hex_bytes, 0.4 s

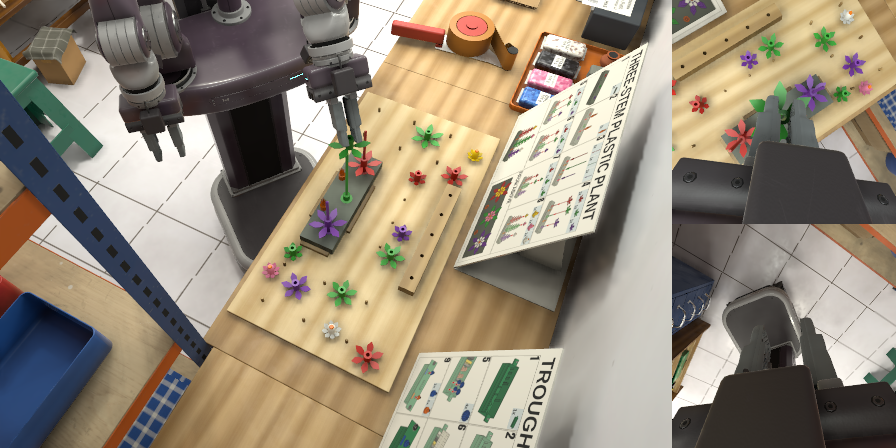R -317 738 588, 3 99 -14, -97 0 -26, 32. L 15 653 546, 20 82 -53, -94 0 -35, 12. Camera 873, -1 87 50, 100 1 0

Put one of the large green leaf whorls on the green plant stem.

806801803800800800AA27D080E8437F97F77F0FF6
